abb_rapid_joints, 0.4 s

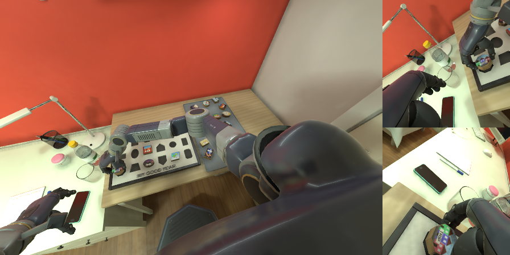R joints -2 64 -85 59 79 -48 -18, 475 160 54, -6 -2 -100, 25 97 -4, 43, tips 15 16 124, 24 74 125, 6 74 125, -10 42 56, -22 41 51. L joints 107 62 -99 141 46 -75 33, 330 273 186, 0 -1 -100, -100 0 0, 96, tips 15 12 123, 21 -106 124, 4 -106 125, -13 -107 122, -28 -104 102. Torso joints 638. Base. Head -31 52. Camera 98 -36 672, 53 -31 -79, -51 -86 0
T_ROB_R: MoveAbsJ [-1.8,63.9,-85.4,59.4,78.7,-47.7,-18.4], vmax, fine, tool0;
T_ROB_R: g_MoveTo 43.3;
T_ROB_R: Set_thumb [15.0,16.2,124.3];
T_ROB_R: Set_index [23.6,74.4,125.3];
T_ROB_R: Set_middle [5.6,74.4,125.1];
T_ROB_R: Set_ring [-9.7,42.3,56.1];
T_ROB_R: Set_little [-21.8,41.4,50.7];
T_ROB_L: MoveAbsJ [106.6,62.3,-98.6,141.3,45.8,-74.6,33.2], vmax, fine, tool0;
T_ROB_L: g_MoveTo 96.0;
T_ROB_L: Set_thumb [15.0,12.0,123.1];
T_ROB_L: Set_index [21.1,-105.7,124.2];
T_ROB_L: Set_middle [4.0,-106.2,125.3];
T_ROB_L: Set_ring [-12.6,-106.9,121.5];
T_ROB_L: Set_little [-28.2,-104.4,102.2];
Set_torso [638.1];
Set_base [0.0,0.0,0.0];
Set_head [-30.6,51.9];

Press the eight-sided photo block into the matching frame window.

T_ROB_R: MoveAbsJ [-2.4,63.5,-85.3,58.1,78.9,-47.7,-19.1], vmax, fine, tool0;
T_ROB_R: g_MoveTo 28.4;
T_ROB_R: Set_thumb [18.0,53.2,112.3];
T_ROB_R: Set_index [21.6,55.4,120.3];
T_ROB_R: Set_middle [5.6,56.4,119.1];
T_ROB_R: Set_ring [-10.7,43.3,55.1];
T_ROB_R: Set_little [-21.5,41.4,50.7];
Set_base [-0.1,0.0,0.0];
